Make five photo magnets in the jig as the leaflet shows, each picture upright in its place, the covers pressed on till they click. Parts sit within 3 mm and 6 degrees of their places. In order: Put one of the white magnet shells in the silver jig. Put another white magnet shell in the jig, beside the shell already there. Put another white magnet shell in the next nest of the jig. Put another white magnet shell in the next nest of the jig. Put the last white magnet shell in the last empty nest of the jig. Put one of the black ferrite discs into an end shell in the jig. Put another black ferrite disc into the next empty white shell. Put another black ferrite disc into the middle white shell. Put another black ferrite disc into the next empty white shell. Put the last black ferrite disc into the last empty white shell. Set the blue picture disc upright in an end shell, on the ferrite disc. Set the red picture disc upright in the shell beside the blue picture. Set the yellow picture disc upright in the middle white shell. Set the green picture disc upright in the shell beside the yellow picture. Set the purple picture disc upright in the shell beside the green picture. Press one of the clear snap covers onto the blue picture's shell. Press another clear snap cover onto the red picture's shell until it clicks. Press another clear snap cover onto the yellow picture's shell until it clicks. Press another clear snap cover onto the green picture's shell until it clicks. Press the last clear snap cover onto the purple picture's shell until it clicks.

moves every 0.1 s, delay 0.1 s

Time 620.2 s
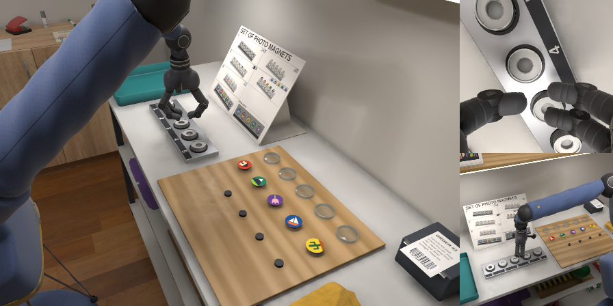C535 R466649512500600501400500507019t500478659i515521661m485520660e470531404

R522499452e512499457
R522499453e510500457
R522499453499501500500e508500457
R521498453e507501457
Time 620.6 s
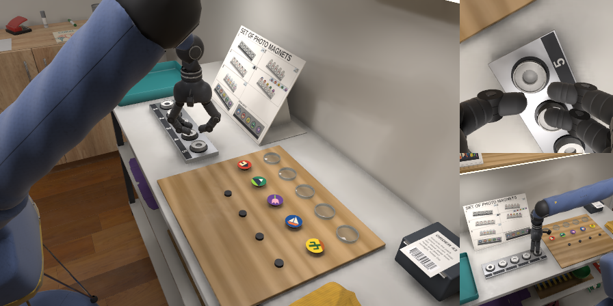C535 R476649490500600501400500507019t500478659i515521661m485520660e475529382

R522498452e506502456
R522499452e504503456
R522499452e502503457
R522499453e501504458
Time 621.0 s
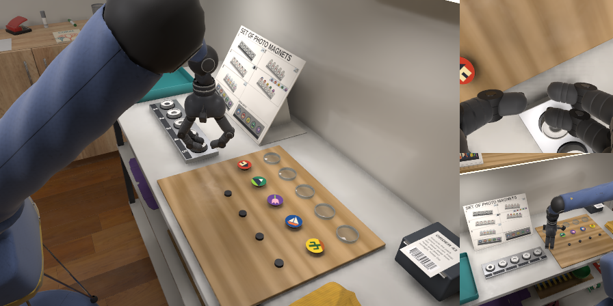C535 R486649469500600501400500508019t500478659i515521661m485520660e478530361

R522501453e500506459
R521503454e500508460
R518508460e502510466
R515513467e504512474
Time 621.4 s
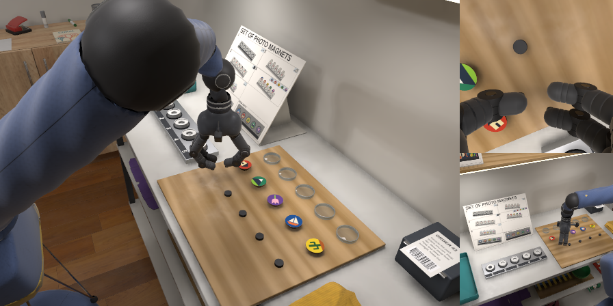C535 R496650447500600501400500508019t500478659i515521661m485520660e477532342

R508515481e505510487
R502514493
R500508499
hold
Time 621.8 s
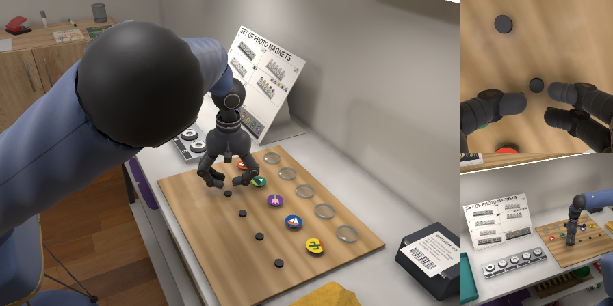C535 R501657438500600501400500507019t500478659i515521661m485520660e479536334

hold
hold
hold
hold
R498498502
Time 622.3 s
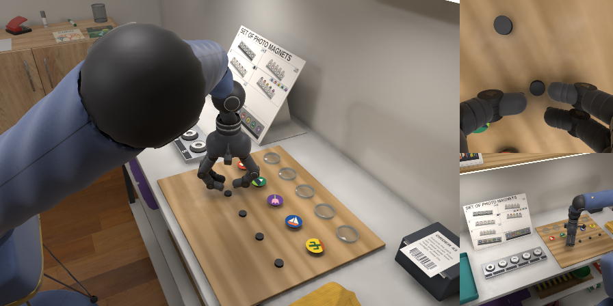C535 R501657437500600500400500508019t500478659i515521661m485520660e479537334

R498498503
hold
hold
hold
R499507500e510514498
